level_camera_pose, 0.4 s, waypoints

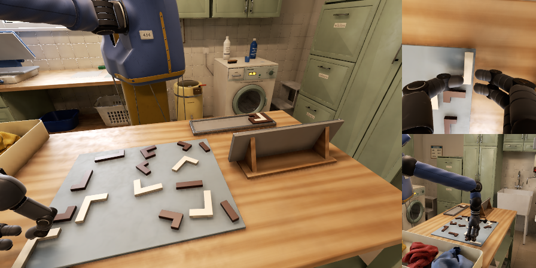R -385 388 223, 0 100 0, -98 1 -20, 20, tips 0 -22 159, 15 20 160, -15 20 160. Camera 430, -1 52 86, 100 1 0
R404597306500600500402501480020t500500500i500500500m500500500

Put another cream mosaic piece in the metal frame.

R404603306501600500402501481020t500499500
